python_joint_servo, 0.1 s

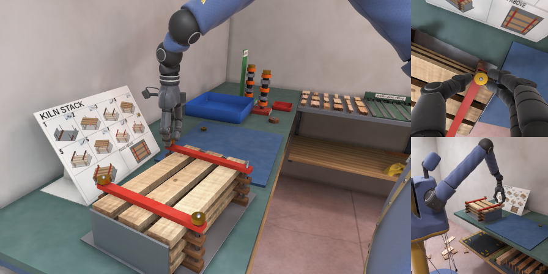R joints 134 3 -141 98 -38 38 -118, 782 22 1014, 0 0 -100, 50 -86 0, 31, tips 0 -27 176, 15 26 178, -15 26 178. Torso joints 623. Base. Camera 193 617 1372, 55 -74 -39, -79 -61 5
arm.servo_j([2.343, 0.060, -2.464, 1.717, -0.662, 0.655, -2.063])
arm.gripper.move(0.031)
arm.move_thumb(0.000, -0.027, 0.176)
arm.move_index(0.015, 0.026, 0.178)
arm.move_middle(-0.015, 0.026, 0.178)
torso.move(0.623)
base.move(0.000, 0.000, 0.000)

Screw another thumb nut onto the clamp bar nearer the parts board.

arm.servo_j([2.370, 0.032, -2.515, 1.726, -0.585, 0.668, -2.446])
arm.gripper.move(0.023)
arm.move_thumb(0.000, -0.021, 0.176)
arm.move_index(0.015, 0.019, 0.178)
arm.move_middle(-0.015, 0.020, 0.178)
